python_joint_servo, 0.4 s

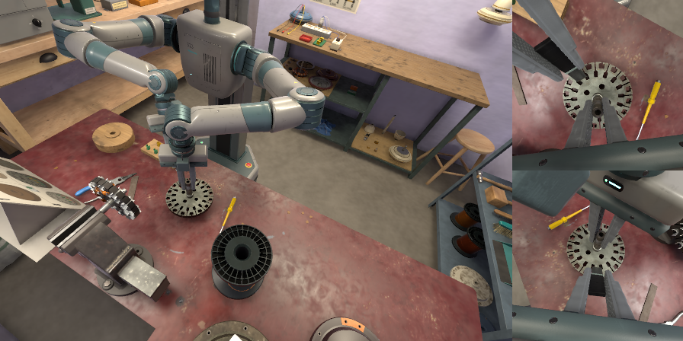R joints 101 1 -94 100 -103 66 -134, 565 216 126, 31 37 -87, 83 -55 6, 25. L joints 107 47 -105 101 -79 86 -94, 610 290 101, 0 0 -100, -57 82 0, 18. Torso joints 542. Base. Camera 961 637 747, -62 -22 -75, -46 88 13
right.servo_j([1.768, 0.026, -1.637, 1.743, -1.795, 1.154, -2.333])
right.gripper.move(0.025)
left.servo_j([1.870, 0.826, -1.831, 1.764, -1.385, 1.493, -1.633])
left.gripper.move(0.018)
torso.move(0.542)
base.move(0.000, 0.000, 0.000)

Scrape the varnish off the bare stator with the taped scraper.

right.servo_j([1.744, 0.067, -1.623, 1.696, -1.728, 1.109, -2.571])
right.gripper.move(0.016)
left.servo_j([1.839, 0.829, -1.785, 1.761, -1.400, 1.528, -2.578])
left.gripper.move(0.000)
